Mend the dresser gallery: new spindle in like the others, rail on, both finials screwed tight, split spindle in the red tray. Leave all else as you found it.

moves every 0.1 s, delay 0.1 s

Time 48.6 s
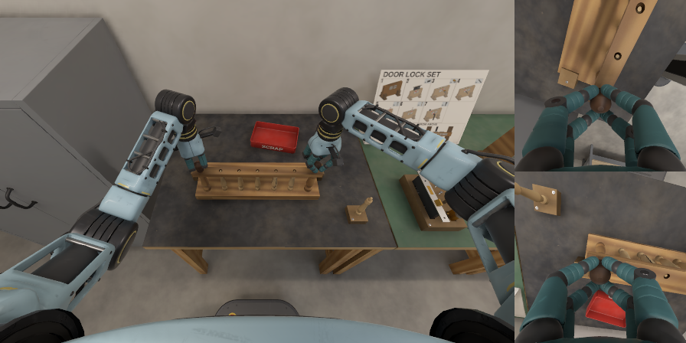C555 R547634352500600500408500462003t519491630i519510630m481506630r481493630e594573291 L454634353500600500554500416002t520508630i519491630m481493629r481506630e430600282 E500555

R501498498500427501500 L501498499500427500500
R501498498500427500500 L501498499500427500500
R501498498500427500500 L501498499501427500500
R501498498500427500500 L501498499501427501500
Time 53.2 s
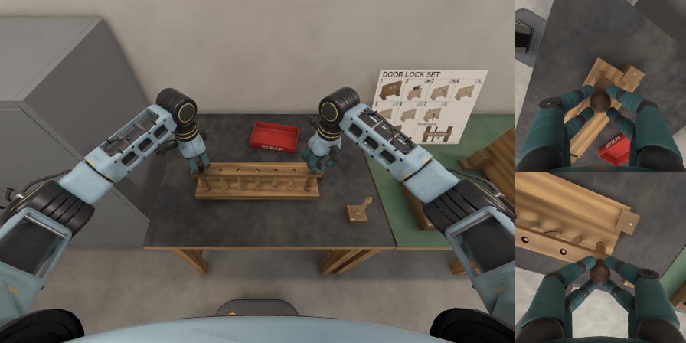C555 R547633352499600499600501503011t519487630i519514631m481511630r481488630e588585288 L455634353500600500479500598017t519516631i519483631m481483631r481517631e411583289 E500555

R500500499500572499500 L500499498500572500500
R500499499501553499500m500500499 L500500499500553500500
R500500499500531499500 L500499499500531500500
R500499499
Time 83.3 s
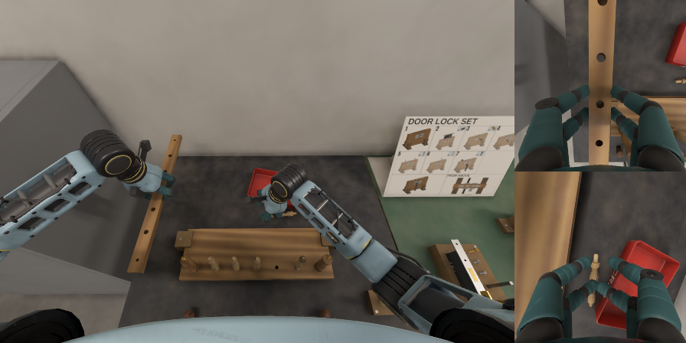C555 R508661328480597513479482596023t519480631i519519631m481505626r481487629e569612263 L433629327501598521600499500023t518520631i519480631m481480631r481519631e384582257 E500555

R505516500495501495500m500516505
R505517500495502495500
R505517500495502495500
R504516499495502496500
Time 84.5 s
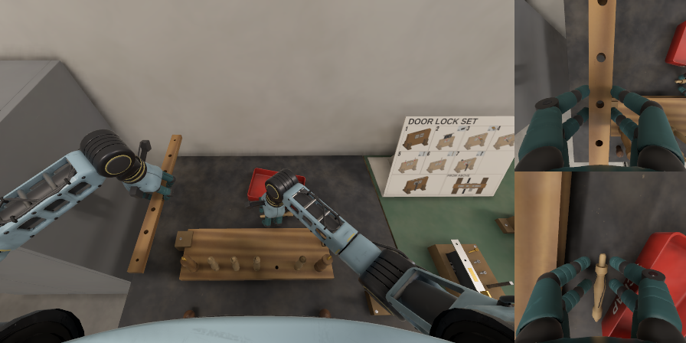C555 R510676328488599505480493598025t519479631i519520631m481521631r481480631e564611266 L433629327501598521600499500023t518520631i519480631m481480631r481519631e384582257 E500555

hold
hold
R501501499
hold
Rr500499501
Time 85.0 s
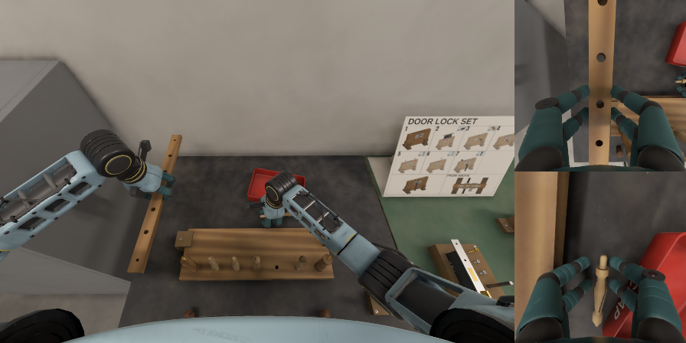C555 R510677329488599505481493598025t519479631i519520631m481521631r481480631e564611266 L433629327501598521600499500023t518520631i519480631m481480631r481519631e384582257 E500555

hold
Rr500498501
Rm500492500r500499500
Rm500486495
Rm500486495r500508500
Rm500486494r500512497
Rm500487493
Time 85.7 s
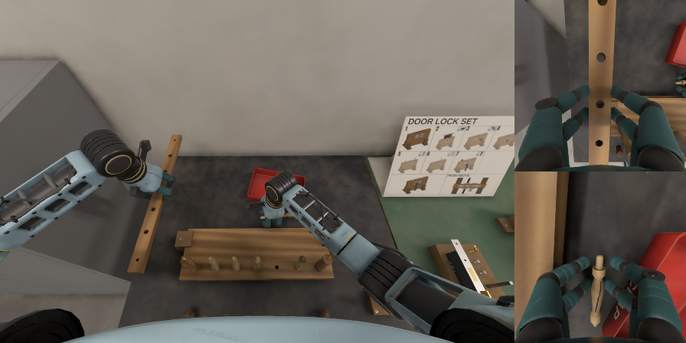C555 R510677329488599505481493598025t519479631i519520631m481510628r481480631e564611266 L433629327501598521600499500023t518520631i519480631m481480631r481519631e384582257 E500555

Rm500487493r500511497
hold
Rm500488494
Rr500510497
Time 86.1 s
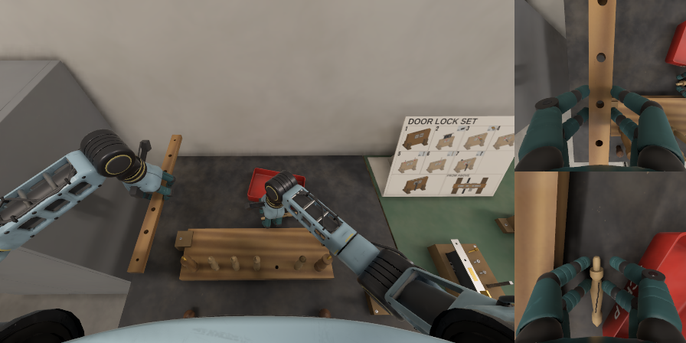C555 R510677329488599505481493598025t519479631i519520631m481509627r481480631e564611266 L433629327501598521600499500023t518520631i519480631m481480631r481519631e384582257 E500555

Rm500489495
Lt501478491i500536478
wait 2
R501498499
R501496499
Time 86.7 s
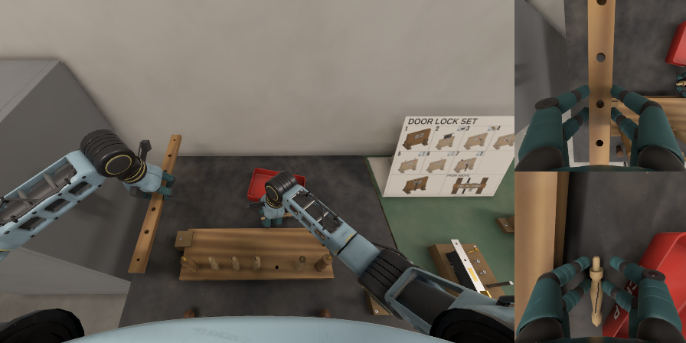C555 R510676329488599505481493598025t519479631i519520631m481508627r481480631e564611266 L433629327501598521600499500023t519520631i519480630m481480630r481519631e384582257 E500555

R501493499
R501490499
R501485499500500500500
R501481499
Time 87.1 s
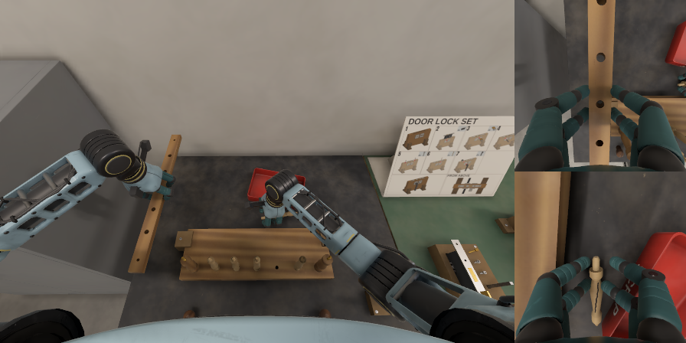C555 R510674328488599505481493598025t519479631i519520631m481508627r481480631e564611266 L433629327501598521600499499023t519520631i519480630m481480630r481519631e384582257 E500555

R501476498r500510497
R501474498
R501473498
R501474498
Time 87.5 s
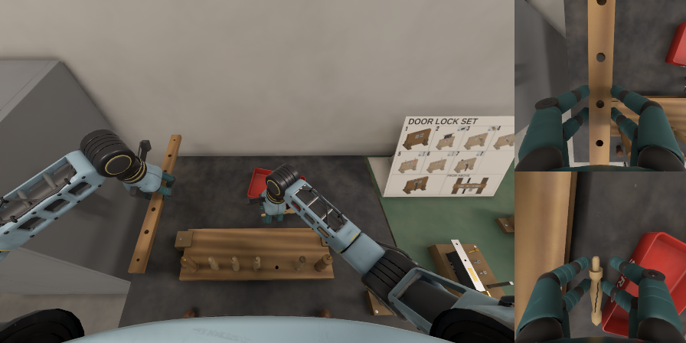C555 R510665328488599505480493598025t519479631i519520631m481508627r481480631e566611266 L433629327501598521600499500023t519520631i519480630m481480630r481519631e384582257 E500555

R501480498
hold
hold
R501498499
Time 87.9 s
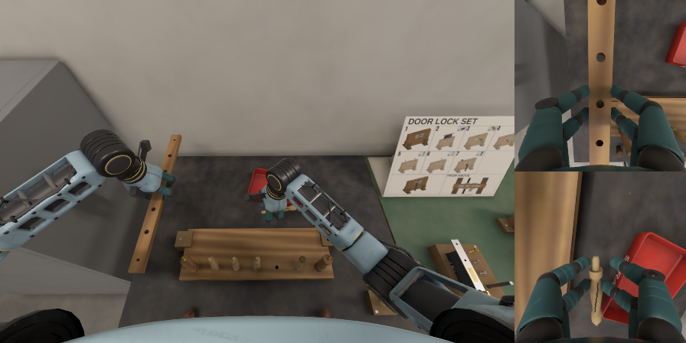C555 R510662328488599505481493598025t519479631i519520631m481508627r481480631e566611266 L433629327501598521600499500023t519520631i519480630m481480630r481519631e384582257 E500555

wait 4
R501499498
hold
hold
hold
R501499514501507499500
R501499530502514499500
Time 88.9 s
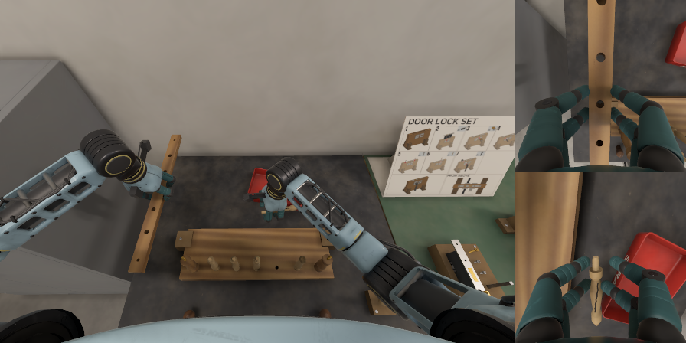C555 R510661328488599505481493598025t519479631i519520631m481508627r481480631e566611267 L433629327501598521600499500023t519520631i519480630m481480630r481519631e384582257 E500555

R502498542503520499500
R502498547503523499500
R502498549504524499500 Li500536479r500462477
R502498548504523499500
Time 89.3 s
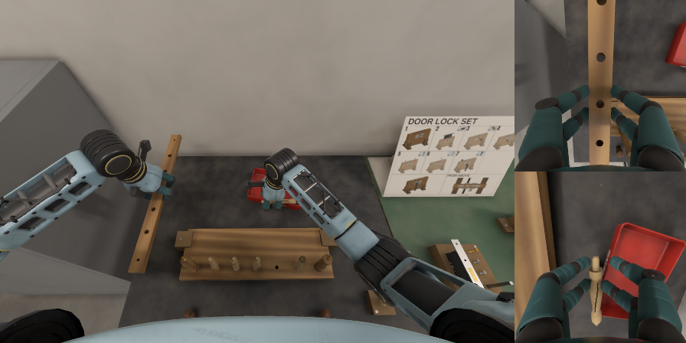C555 R511661342492599509504491600025t519479631i519520631m481508627r481479631e559607274 L433629327501598521600499500023t519520631i519480630m481480630r481519631e384582257 E500555

R501501544505522499500
R501506538505519499500
R501514526504513500500
R502522515
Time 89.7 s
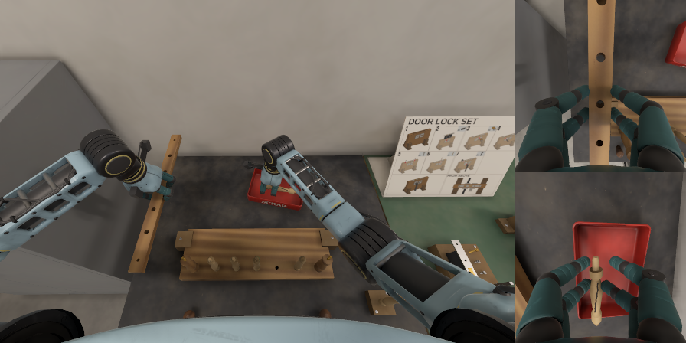C555 R511663355495599514524487596025t519479631i519520631m481508627r481479631e552601281 L433629327501598521600499500023t519520631i519480630m481480630r481519631e384582257 E500555

R501527506
R502528502
R501523500501501500500
R501517499
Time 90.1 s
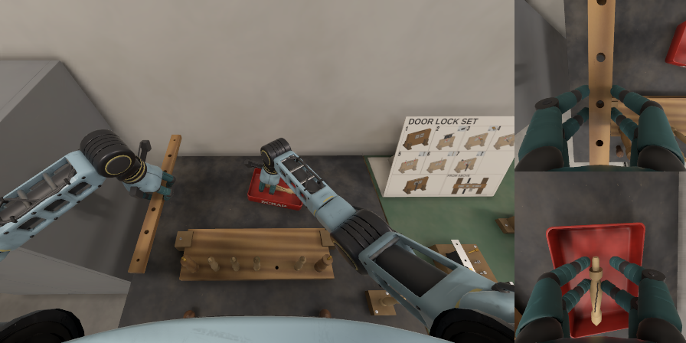C555 R511671357495599515527486595025t519479631i519520631m481508627r481479631e549600282 L433629327501598521600499500023t519520631i519480630m481480630r481519631e384582257 E500555

R501512499
R501508498
R501505499
hold
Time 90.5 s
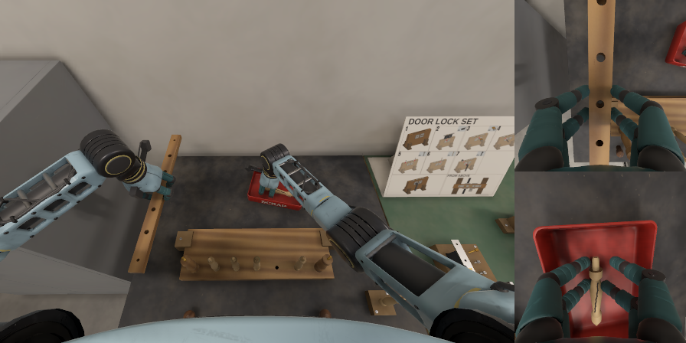C555 R511675357496599516527486595025t519479631i519520631m481508627r481479631e548599283 L433629327501598521600499500023t519520631i519480630m481480630r481519631e384582257 E500555

hold
hold
hold
Rm500492497r500508498
Rm500497499r500503499
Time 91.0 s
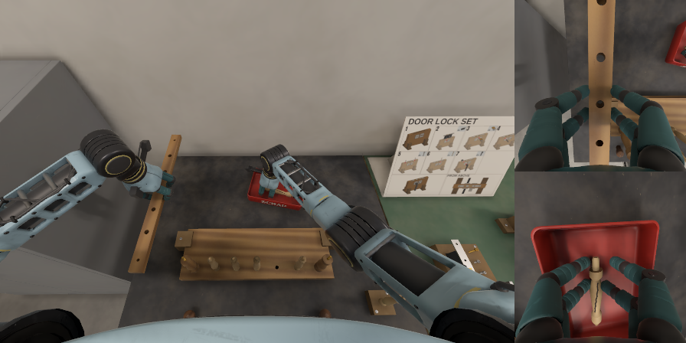C555 R511675357496599516527486595025t519479631i519520631m481508627r481479631e548599283 L433629327501598521600499500023t519520631i519480630m481480630r481519631e384582257 E500555

Rt500499500i500501500m500501500r500499500
Rt500496500i500504500m500503500r500497500
Rt500495500i500505500m500504500r500495500
R501500498
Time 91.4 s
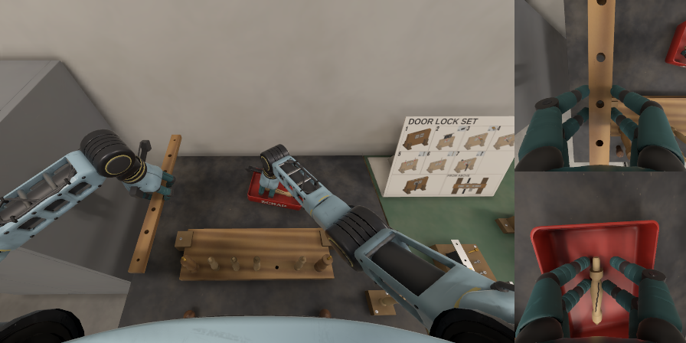C555 R511675357496599516527486595031t519476631i519523631m481511628r481479631e548599283 L433629327501598521600499500023t519520631i519480630m481480630r481519631e384582257 E500555

Ri500502500r500495501
Rr500495501
Rr500494501
Rr500494501
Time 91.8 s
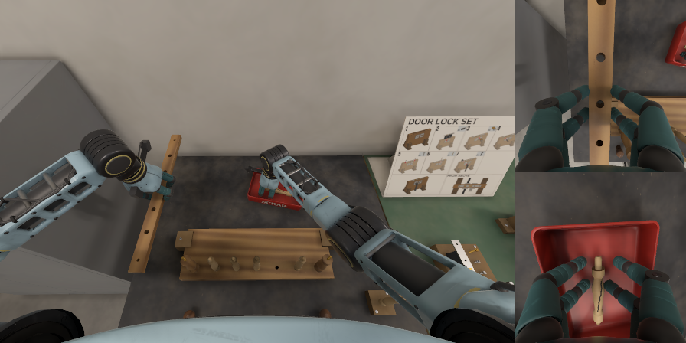C555 R511675357496599516527486595035t519474631i519525631m481513628r481477631e548599283 L433629327501598521600499500023t519520631i519480630m481480630r481519631e384582257 E500555

Rr500493501
hold
hold
R501487499r500494501
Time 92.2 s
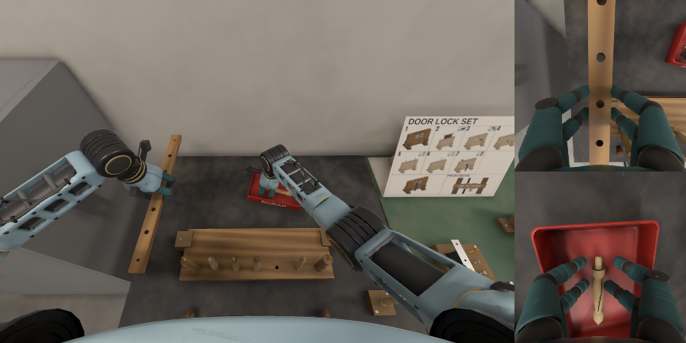C555 R511675357496599516527486595035t519474631i519525631m481513628r481475631e548599283 L433629327501598521600499500023t519520631i519480630m481480630r481519631e384582257 E500555

R501474499r500494501
R502461499m500506501r500498500
R503457498m500509502r500503499
R511457497m500510503
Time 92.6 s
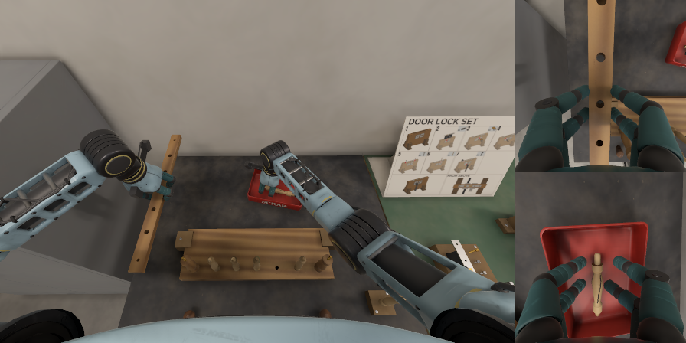C555 R512666357496599516527486595035t519474631i519525631m481517628r481471632e551601281 L433629327501598521600499499023t519520631i519480630m481480630r481519631e384582257 E500555

R521459495m500508502e524505497
R538462492m500505502r500502500
R551465490m500503501
R560467488
